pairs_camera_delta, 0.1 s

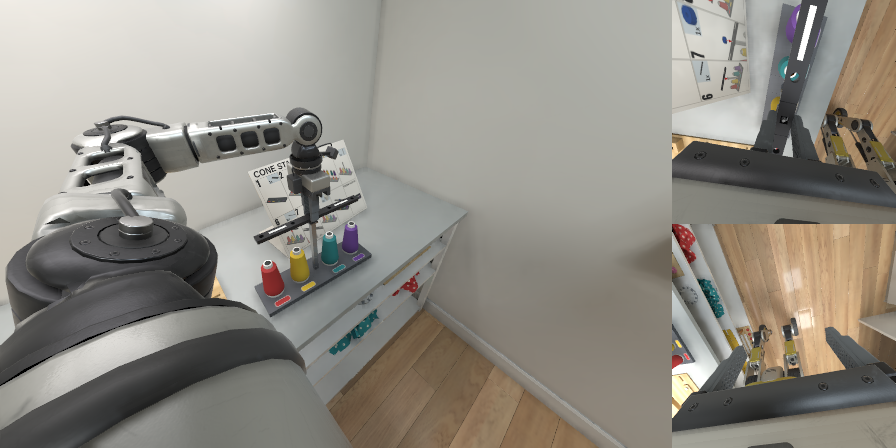R 352 118 111, 0 79 62, 65 47 -60, 110. L -63 -27 568, 0 78 62, 60 49 -63, 21. Base. Head 49 38. Camera 553, 0 -79 -62

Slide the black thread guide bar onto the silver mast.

R: position x=+0 y=+0 z=+0 | L: position x=+0 y=+4 z=+3 grip=-21
